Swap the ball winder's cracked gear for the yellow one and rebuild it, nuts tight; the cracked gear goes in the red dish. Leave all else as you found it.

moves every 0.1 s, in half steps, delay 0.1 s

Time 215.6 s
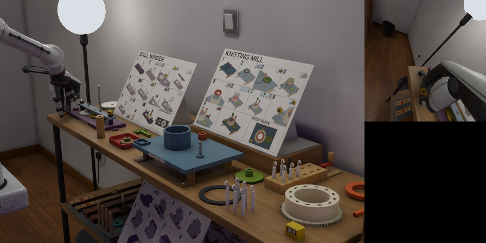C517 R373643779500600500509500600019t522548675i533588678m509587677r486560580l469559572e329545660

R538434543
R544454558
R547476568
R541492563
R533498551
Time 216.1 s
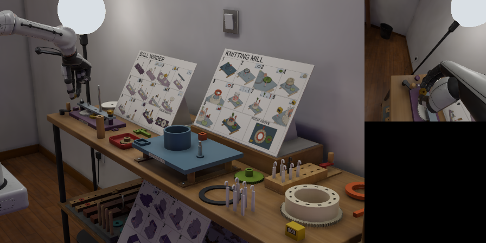C517 R384631795499600499508501600019t522548675i533588678m509587677r486560580l469559572e337547675

R522506531
R510512514
R503508503
hold
hold
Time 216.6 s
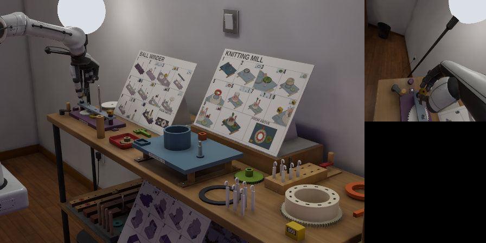C517 R388633801499600499508501600019t522548675i533588678m509587677r486560580l469559572e340549680

hold
R501500496
R500504494
R500504494
R501504496
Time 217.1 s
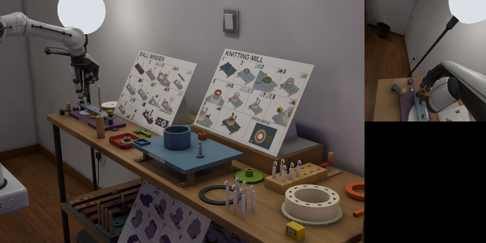C517 R388634801500600500508500600019t522548675i533588678m509587677r486560580l469559572e340548679

R499504498
R499506498
hold
hold
R502506499
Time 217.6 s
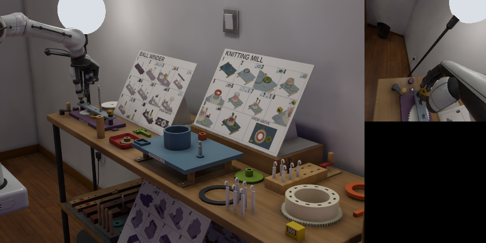C517 R388634801500600500508500600018t522548675i533588677m509587677r486560580l469559572e340548679

R504506499
R502504499
R498504501
R496504499
R494504495
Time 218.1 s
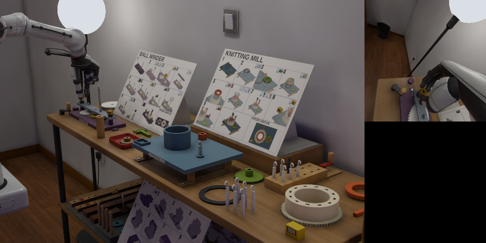C517 R388634801500600500508500600018t522548675i533588677m509587677r486560580l469559572e340549680

R496504493
R498504492500498500500
R502504493
R505500496
R504498499
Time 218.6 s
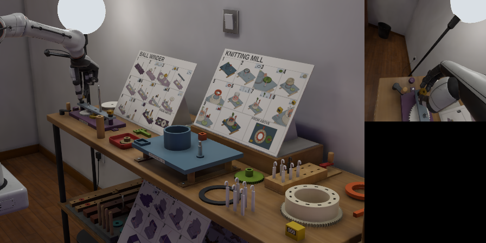C517 R388635800500600500507500600018t522548675i533588677m509587677r486560580l469559572e340548679

R500498500
R498496501
hold
hold
R499500498
